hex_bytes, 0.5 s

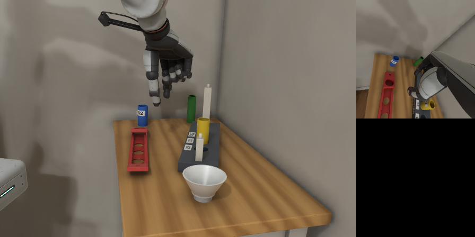R -38 178 808, 3 100 8, 35 -8 93, 29, tips 21 31 177, 22 102 178, 9 62 106, -14 57 94, -30 55 84. Camera 313, 1 29 96, 100 -4 0

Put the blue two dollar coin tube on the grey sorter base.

C21B949268E57F9920C90800800800800800800800800800800800800800800800
